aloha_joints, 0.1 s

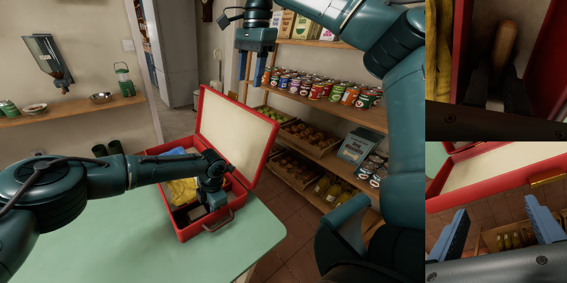R joints 130 45 -108 69 112 -110 -66, 495 -342 401, 0 0 -100, 100 0 0, 65. L joints 88 -19 -112 65 97 -70 -2, 389 -168 24, 1 1 -100, -100 -7 -1, 17. Torso joints 377. Base. Head -26 35. Camera 108 -38 522, 73 -35 -58, -43 -90 0
[1.533, -0.340, -1.960, 1.133, 1.693, -1.221, -0.036, 0.15, 2.272, 0.786, -1.886, 1.201, 1.959, -1.925, -1.160, 0.59, 0.377, 0.000, 0.000, 0.000, -0.450, 0.619]

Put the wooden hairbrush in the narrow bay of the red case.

[1.528, -0.340, -1.963, 1.133, 1.690, -1.218, -0.035, 0.08, 2.272, 0.786, -1.886, 1.201, 1.959, -1.925, -1.160, 0.59, 0.377, 0.000, 0.000, 0.000, -0.447, 0.620]
